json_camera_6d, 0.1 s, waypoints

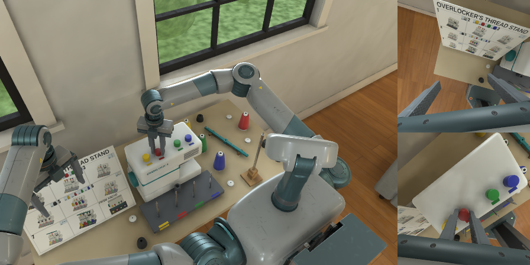R -166 75 1208, -3 69 73, 98 16 -11, 28. L -418 194 915, -3 69 72, 53 -60 60, 128. Base. Camera 1204, 3 -69 -72
{"right": {"position": [-0.166, 0.075, 1.208], "rotation": [0.193, -0.708, 0.679, 0.981, 0.159, -0.113], "gripper": 0.028}, "left": {"position": [-0.418, 0.194, 0.915], "rotation": [-0.850, -0.399, 0.344, 0.526, -0.604, 0.598], "gripper": 0.128}, "base": [0.000, 0.000, 0.000]}

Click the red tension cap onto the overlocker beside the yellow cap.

{"right": {"position": [-0.166, 0.073, 1.207], "rotation": [0.191, -0.709, 0.679, 0.981, 0.156, -0.114], "gripper": 0.000}, "left": {"position": [-0.417, 0.195, 0.915], "rotation": [-0.847, -0.403, 0.346, 0.530, -0.602, 0.597], "gripper": 0.128}, "base": [0.000, 0.000, 0.000]}
